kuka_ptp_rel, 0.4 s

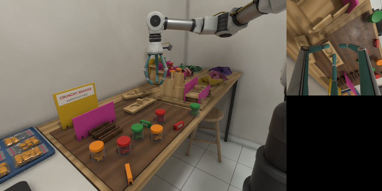R joints 67 48 -66 93 -106 97 102, 534 -216 142, 0 0 -100, -49 87 0, 38, tips 0 -25 200, 22 12 200, -22 13 200. Torso joints 412. Base. Camera 73 414 370, 62 -70 -36, -76 -65 -6

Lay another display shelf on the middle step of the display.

PTP_REL {A1 -0.15, A2 -9.07, A3 -0.31, A4 -8.71, A5 -3.98, A6 -0.37, A7 16.46}
